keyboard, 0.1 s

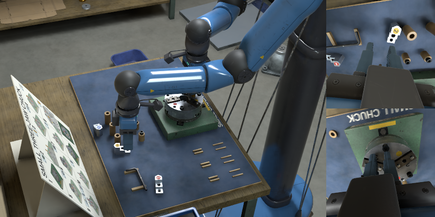R 139 1128 1381, 0 100 -1, 36 -1 -93, 16. L -64 1163 1162, 0 100 0, -5 0 100, 30. Base. Camera 1250, 2 66 75, 100 -4 0

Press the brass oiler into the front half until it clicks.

R> a1 f3
